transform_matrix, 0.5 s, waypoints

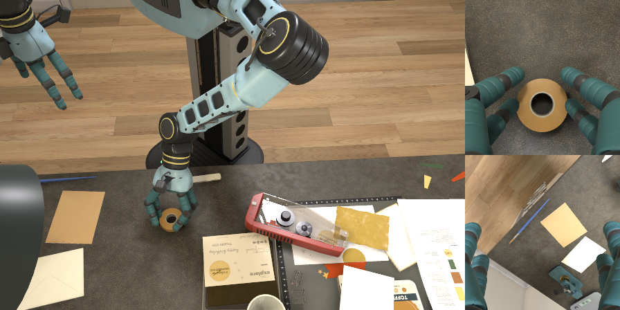R 467 93 311, 0 0 -100, 0 100 0, 112, tips 19 -66 131, 19 66 131, -19 66 131, -19 -66 131. L 446 361 38, 54 27 -80, 45 -89 0, 33, tips 19 24 131, 19 -25 131, -19 -32 133, -19 32 133. Camera 643 733 829, -44 -39 -81, -66 75 0
right matrix: -1.000 -0.001 -0.005 0.467 -0.001 1.000 -0.002 0.093 0.005 -0.002 -1.000 0.311; gripper: 0.112; thumb: 0.019 -0.066 0.131; index: 0.019 0.066 0.131; middle: -0.019 0.066 0.131; ring: -0.019 -0.066 0.131
left matrix: 0.715 0.449 0.535 0.446 0.360 -0.893 0.269 0.361 0.599 0.001 -0.801 0.038; gripper: 0.033; thumb: 0.019 0.024 0.131; index: 0.019 -0.025 0.131; middle: -0.019 -0.032 0.133; ring: -0.019 0.032 0.133

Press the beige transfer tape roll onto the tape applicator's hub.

right matrix: -1.000 -0.001 -0.002 0.465 -0.001 1.000 -0.001 0.092 0.002 -0.001 -1.000 0.312
left matrix: 0.745 0.354 0.565 0.381 0.282 -0.935 0.214 0.414 0.604 0.000 -0.797 0.072; middle: -0.019 -0.004 0.124; ring: -0.019 0.003 0.124
